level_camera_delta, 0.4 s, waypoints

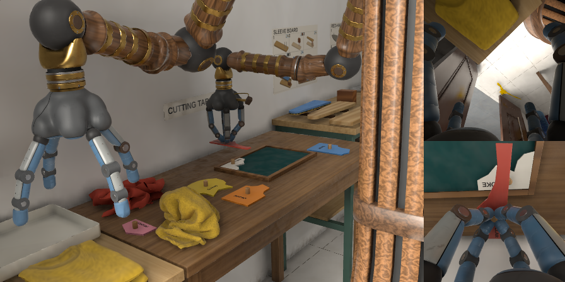R 29 416 1580, 0 100 -1, -100 0 -6, 8, tips 0 -14 178, 14 0 178, 1 13 179, -13 0 179. L -239 273 719, 0 100 0, 66 0 75, 195, tips 0 110 179, 110 0 179, 0 -110 179, -110 0 179. Base. Camera 514, -2 26 97, 100 6 0

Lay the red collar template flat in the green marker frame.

R541503523501550499492t500514492i480500488m499479487r521499487 L500500500500500500500 B500500500
